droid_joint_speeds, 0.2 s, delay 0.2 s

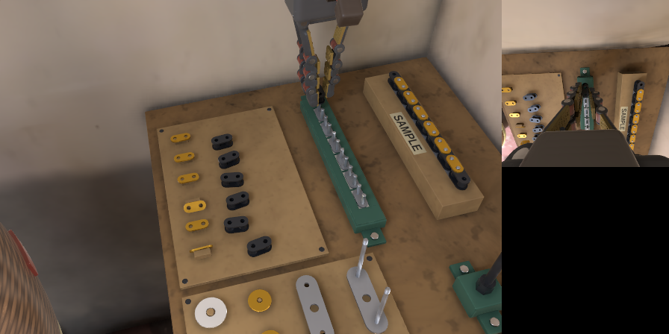R joints 3 35 28 85 0 33 -68, 639 -34 824, -1 0 -100, 90 -43 -1, 14. Torso joints 246. Base. Camera 249 -407 1281, 37 53 -76, 78 -62 -6

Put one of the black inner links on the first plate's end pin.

[-0.01, 0.01, 0.00, -0.01, 0.00, -0.01, 0.01, 0.92, 0.000, 0.000, 0.000, 0.00]
